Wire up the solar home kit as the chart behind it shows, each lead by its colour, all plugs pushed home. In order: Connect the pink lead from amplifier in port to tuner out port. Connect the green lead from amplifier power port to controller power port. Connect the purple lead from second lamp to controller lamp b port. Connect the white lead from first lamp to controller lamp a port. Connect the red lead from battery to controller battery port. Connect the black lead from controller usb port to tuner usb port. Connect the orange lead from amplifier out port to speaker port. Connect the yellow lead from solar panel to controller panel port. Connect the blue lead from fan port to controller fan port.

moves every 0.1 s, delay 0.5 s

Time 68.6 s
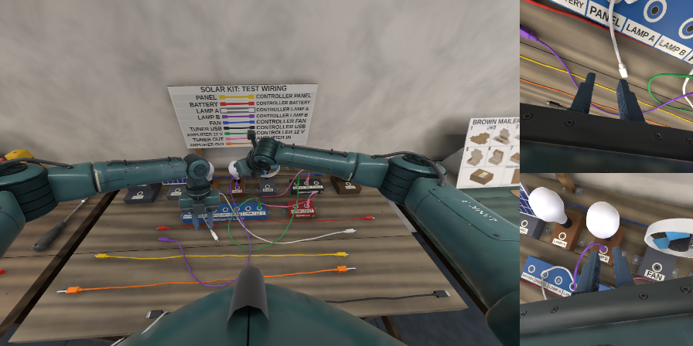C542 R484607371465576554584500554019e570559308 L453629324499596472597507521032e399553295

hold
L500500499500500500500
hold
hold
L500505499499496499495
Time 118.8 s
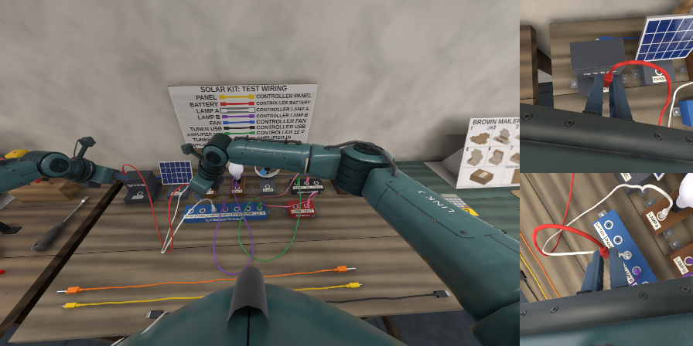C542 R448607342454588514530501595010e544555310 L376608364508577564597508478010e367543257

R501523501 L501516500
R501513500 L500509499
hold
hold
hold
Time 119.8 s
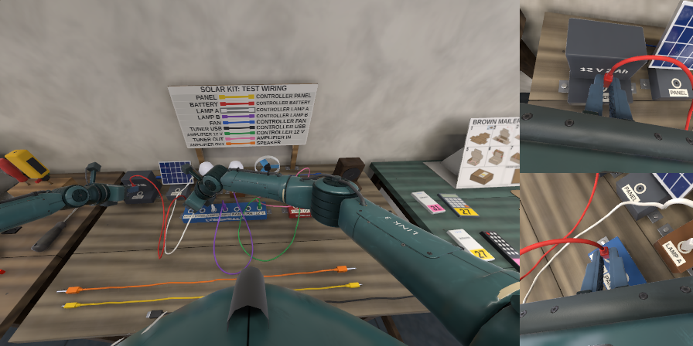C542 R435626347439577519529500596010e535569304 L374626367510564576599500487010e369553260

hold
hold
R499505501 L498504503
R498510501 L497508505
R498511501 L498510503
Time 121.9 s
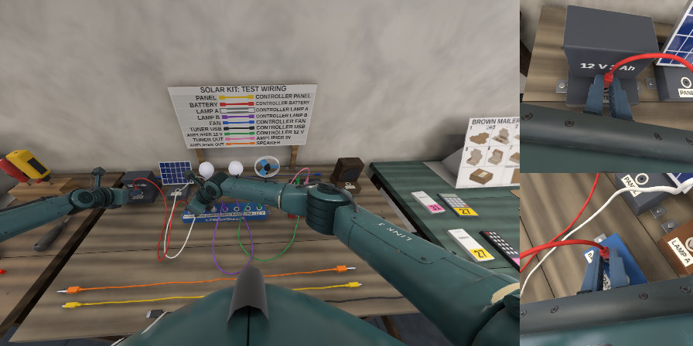C542 R434632348438576519529499596010e532573302 L374631369510563577599500488010e371559262

R500504500 L499504500
R500502500 L499502500
R500500500 L499500500
hold
hold
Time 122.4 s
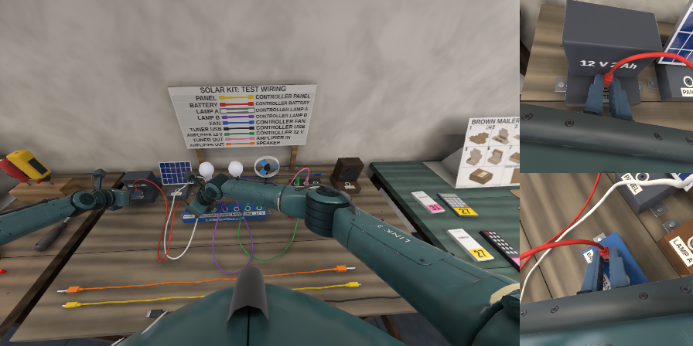C542 R434633348438576520529499596010e531574302 L373632369510563577599500488010e371561262

hold
hold
R500500500500500500510 L500500500500500500510
R500500500500500500509e500497502 L500500500500500500509
L500500500
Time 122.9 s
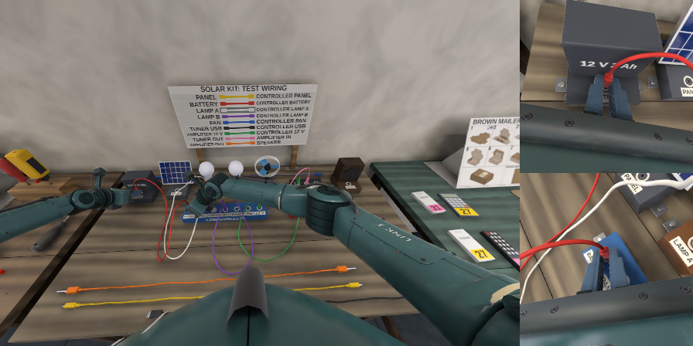C542 R435633347439577519529500596010e532573302 L374632368510564576599499487010e371559261

hold
R501497499 L500497498
R504492499 L499492495e496487498
R509484498 L499485490e493478494
R515475496 L499478484500500501500e490474487
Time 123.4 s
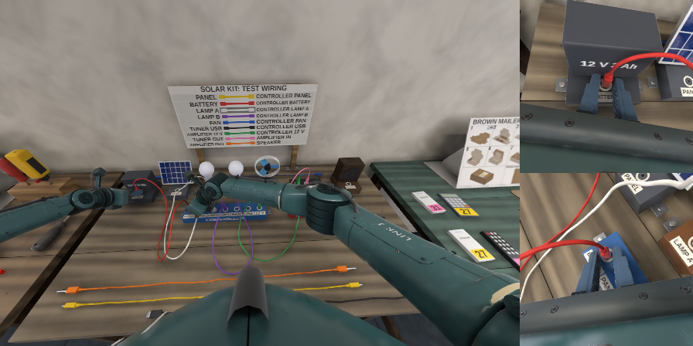C542 R435633347439577519529500596019e532573302 L374632368510564576599499487019e371559261

R522471492499500498500 L502474480498501502500e489473482
R531474489499499494500 L507475478495504504500
R538477487499498491511 L513479477493506507511
R544479484499497489500 L517481475491507510500
R548481482498497488500e534475507 L519481475489508511500
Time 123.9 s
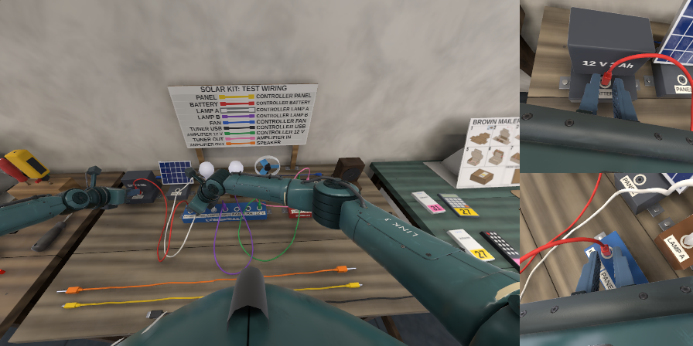C542 R437628347439577519529500596019e535571304 L374628365510564576599500487019e369554260

R549482482498497487500e532472505 L520481476489509511500
R549484482498497486500 L521483476489509512500
R550489481498497486500 L521486475489509512500
R550495481498498487500 L521492474488509511500
R551500481498498487500 L522498473488509511500
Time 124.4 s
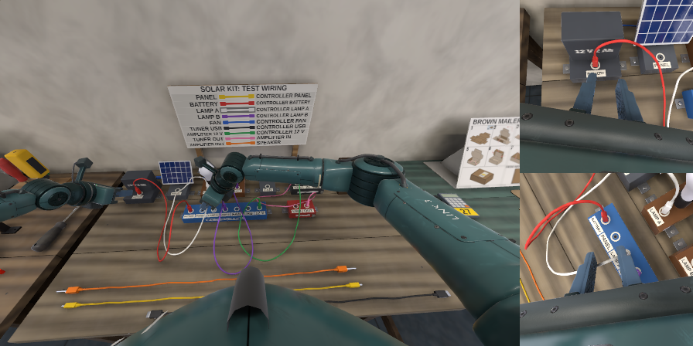C542 R456614339449584516527497596030e554561310 L379615352507573567597510478030e364543249

R551504481498497487500 L523502473489509512500
R552505481498497486500e528489492 L524504472489509512500
R552506480498497486500e524487492 L523505472489509511500
R552506480498497486500 L523505472488509511500
R551506481498497487500 L523505472488509511500
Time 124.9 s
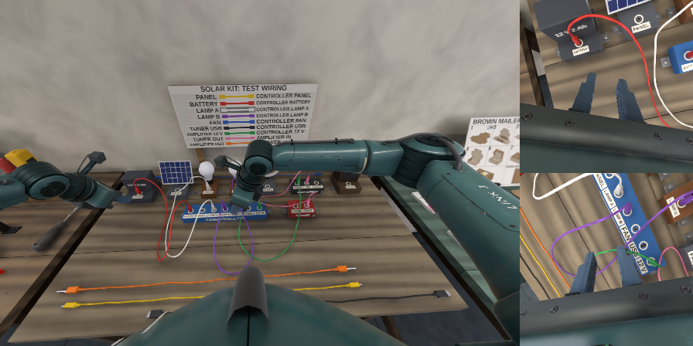C542 R483608329469594512522494597030e571549310 L390608339499586550588524460030e363541243

R552505481498498487500 L523504473489509512500
R552505481498498486500 L523505472489508512500e508495525
R551505481498497486500 L523505472489508511500e510494528
R551505481498497487500 L523504473489508511500
R551505481498498487500 L523504473489508512500
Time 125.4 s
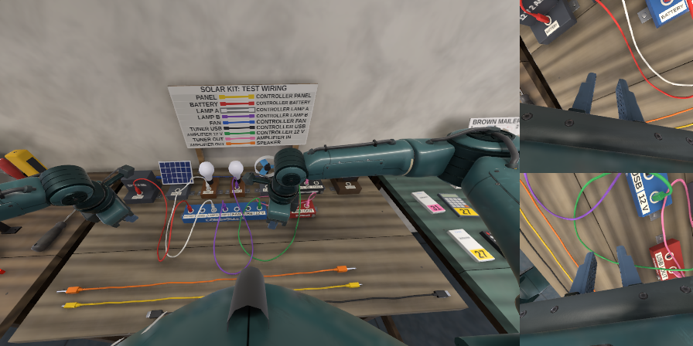C542 R510610318492599509516493599030e586544306 L402610323487593533574532440030e364540247

R551504481498498487500 L523504472488509512500
R551505481498498486500e522495481 L522505472488509511500
R551505481498497487500 L522505473489508511500
R550504482498497487500 L523505473489508511500
R551505481498498487500 L523506473489509512500e537507542
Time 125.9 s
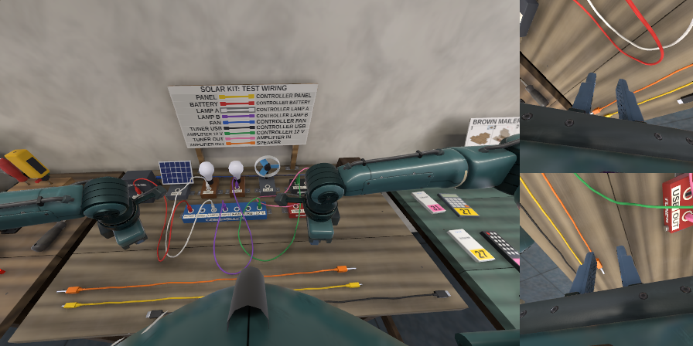C542 R538613308515599506510493599030e600541297 L414612308470594518556533424030e368538260

R550507481499498487500 L523507473489509512500e541510540
R549510481499498487500 L522510474489508511500e544516535
R548512482498498487500 L521513475489508511500e551514533
R548515482498498487500 L521516475489508511500e556514530
R547516483499497487500e514512470 L521516476489508511500e555519523
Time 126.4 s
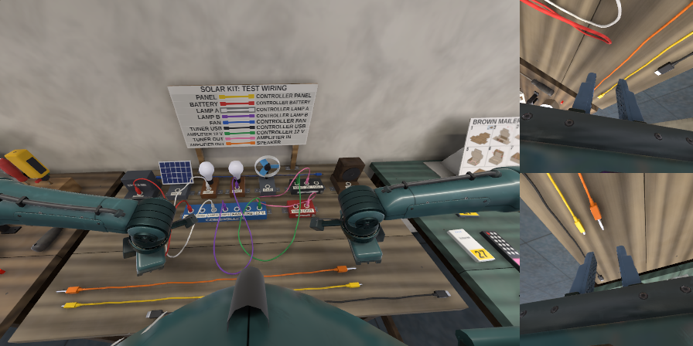C542 R565615297538593503503495600030e613540286 L427615293452587505536525410030e381539281

R544517483499497487500e513516468 L520516477489508511500e554519518
R540518484499498489500e510515471 L518517479490507510500e550520511
R532517488499499492500e505509481 L514517484493505507500
R519514493499499495500e503505491 L508514491496503504500
R508508497e500504497 L503509496
